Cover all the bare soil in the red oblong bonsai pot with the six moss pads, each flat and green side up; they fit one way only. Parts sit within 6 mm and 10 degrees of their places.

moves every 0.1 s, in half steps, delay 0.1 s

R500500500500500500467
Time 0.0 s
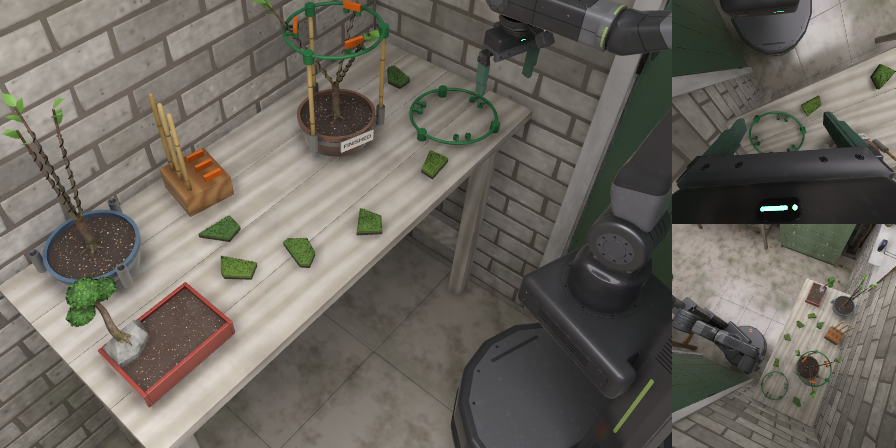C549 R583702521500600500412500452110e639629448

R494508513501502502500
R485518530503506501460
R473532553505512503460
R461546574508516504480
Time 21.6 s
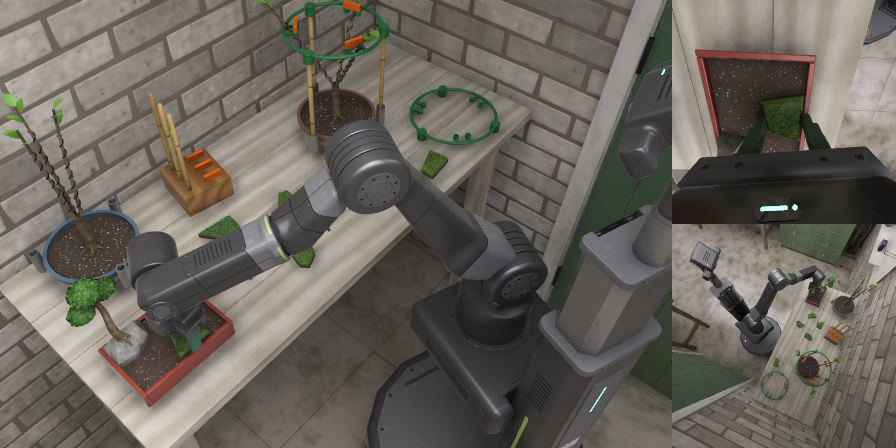C549 R426753401500600500583500444059e509654411

hold
hold
R505478509500498500500
R509462520500494500530
R518468549501482502500
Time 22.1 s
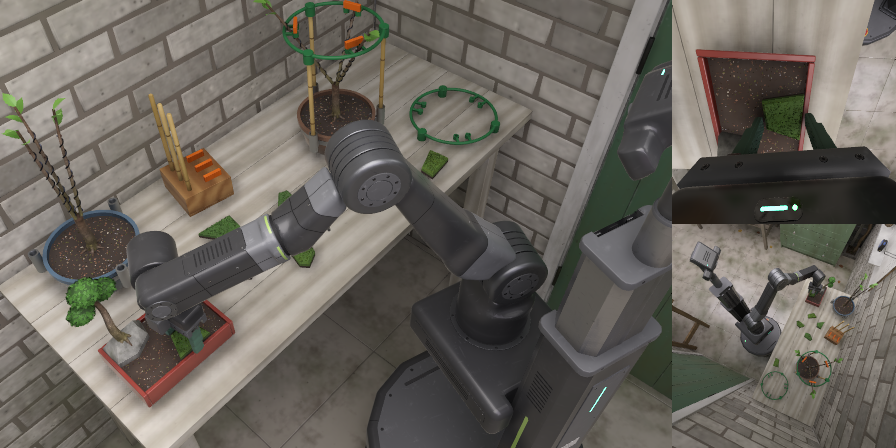C549 R427750402500600500583500445069e511652412

R527486577500468500500
R535498602500460500500
R542506615500454500500
R543508620500452500500
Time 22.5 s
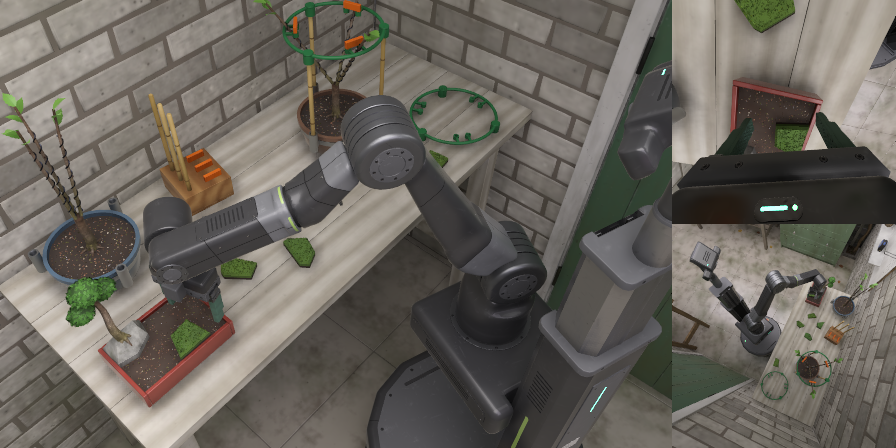C549 R434748424500600500596500472089e517647422

R543510619500452500500
R540518611500456500500
R536526598502460499500
R524530566502472499500
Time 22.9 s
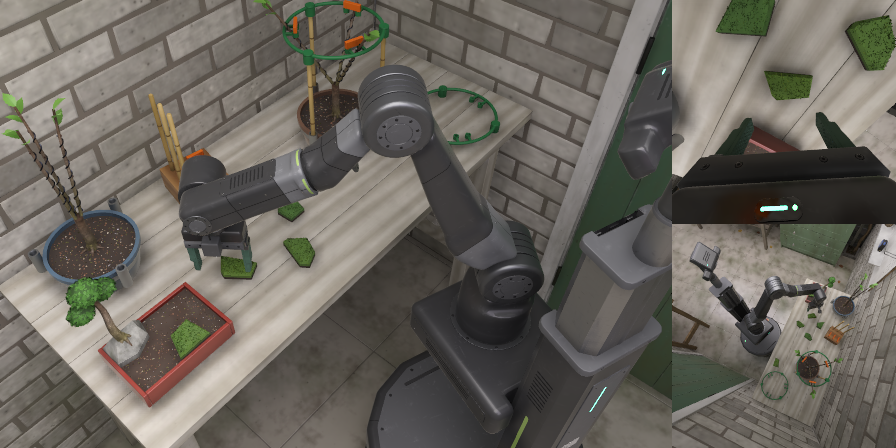C549 R442751446500600499600500502089e520644432

R513530534500486500500
R506520513
hold
hold
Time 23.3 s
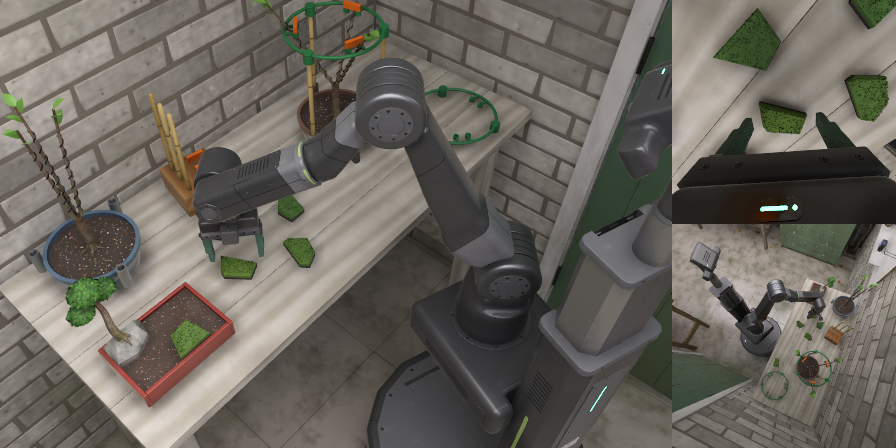C549 R444757453500600500599500512089e518645434

R502498499
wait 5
R504514499501500502497
R503530497
R502528499500500500500
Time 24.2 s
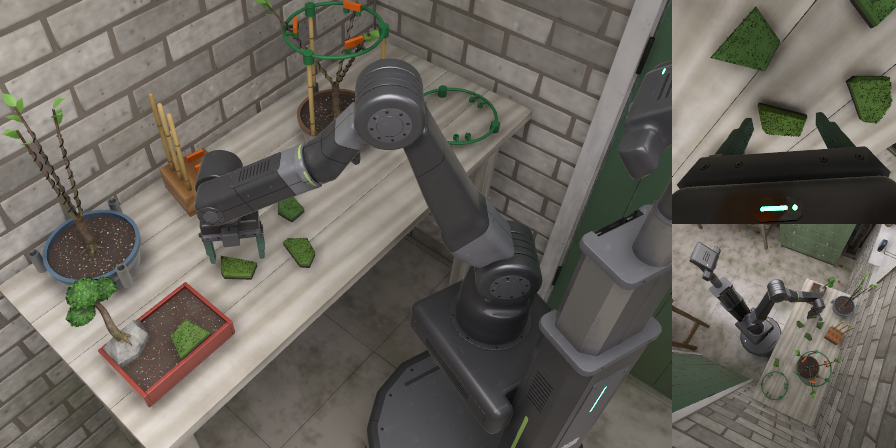C549 R445761453500600500599500512089e517646434

R502518499
R502508499
R502502499500500500497
hold
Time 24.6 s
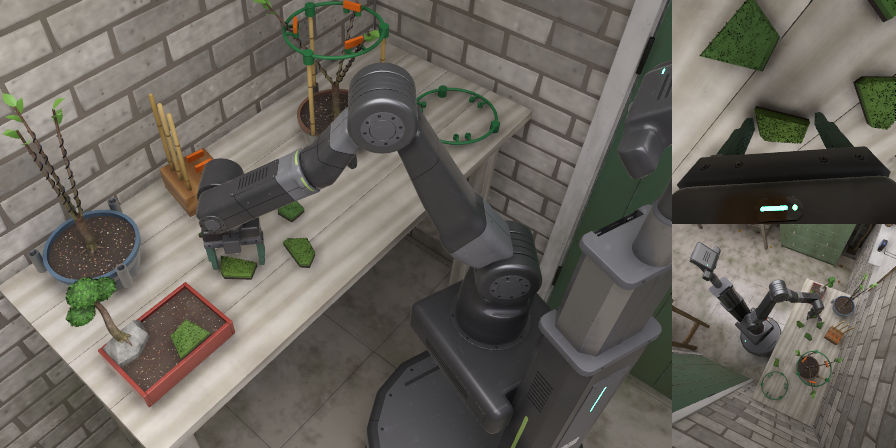C549 R445763453500600500599500512083e515647434

R503498501500500500497
hold
R502500499500500500497
R502500499
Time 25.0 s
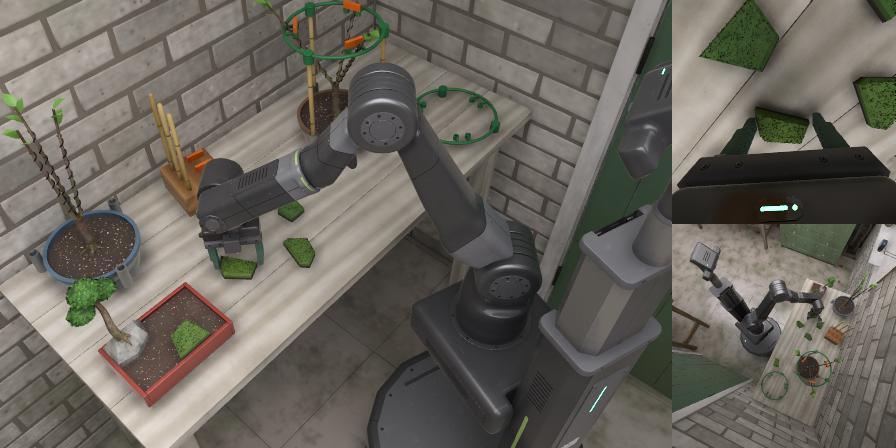C549 R445763453500600500599500512077e515647434

R500498500500500500497
hold
R503498501500500500497
hold
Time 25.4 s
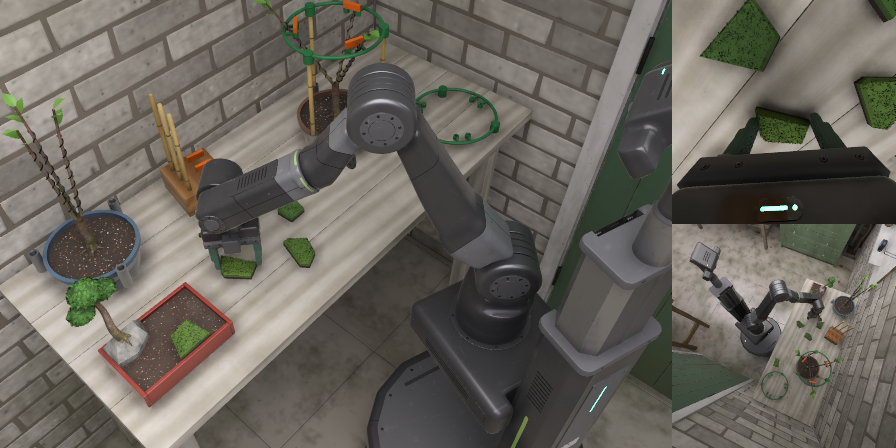C549 R445763453500600500599500512073e515647434

hold
R502498499501500502497
hold
hold
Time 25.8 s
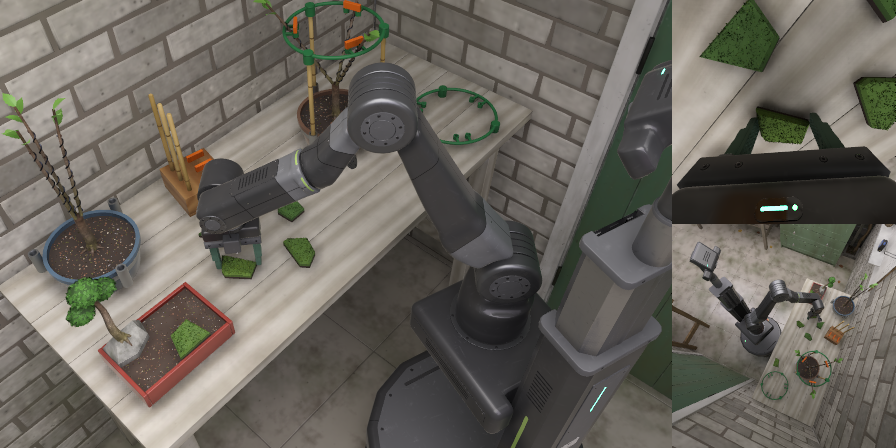C549 R445763453500600500599500512071e515647434

hold
R500478494500502500500
R496456482500506500500
R491444454500518500500
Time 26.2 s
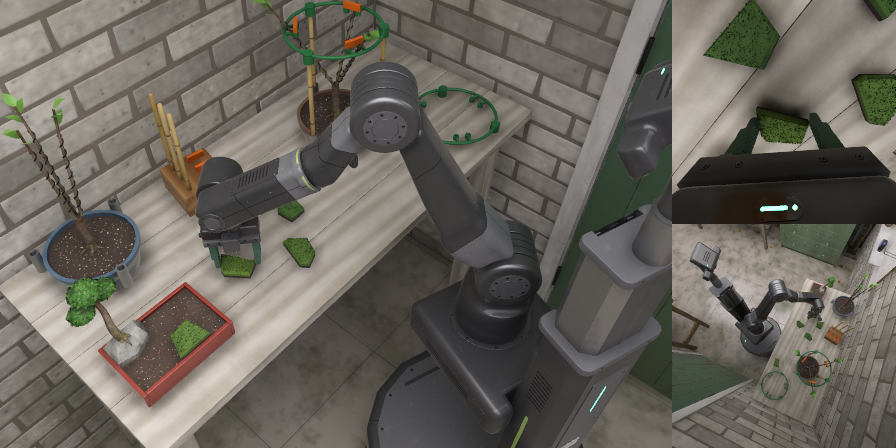C549 R444757450500600500600500508071e517646433

R484444425500528500500
R477448402500534500500
R476452394500538500500
R478464400500538500500
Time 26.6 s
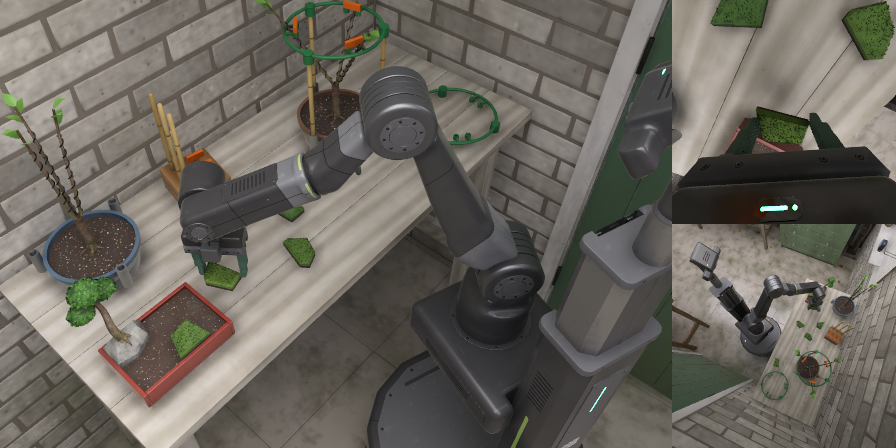C549 R439747431500600501599500484071e520644425

R482476411498534501500
R485496435498526501500
R492512463498516501500
R497512484
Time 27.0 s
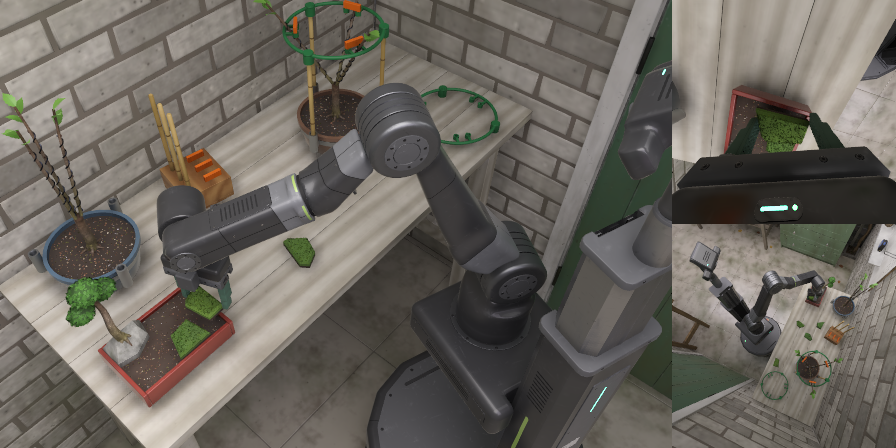C549 R436746416500600500594500465071e519646419

R501504496
hold
hold
R501514502
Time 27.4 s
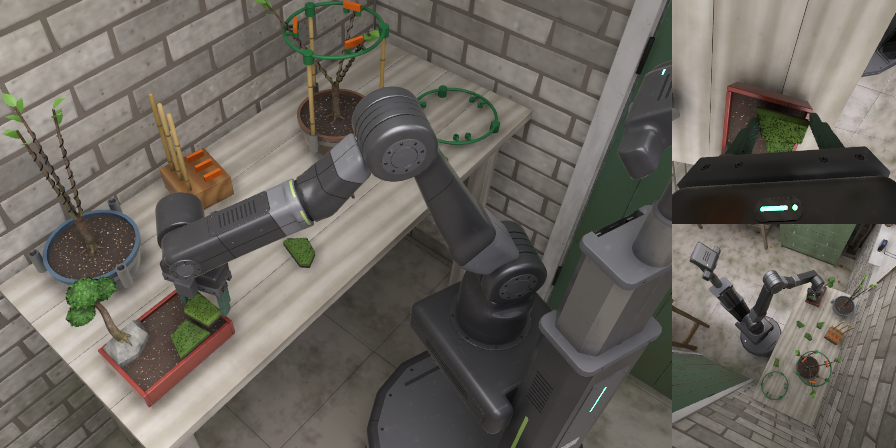C549 R435747415500600500594500465071e518646418

R503530501
R503530501
R503520501500500500509
R503510501
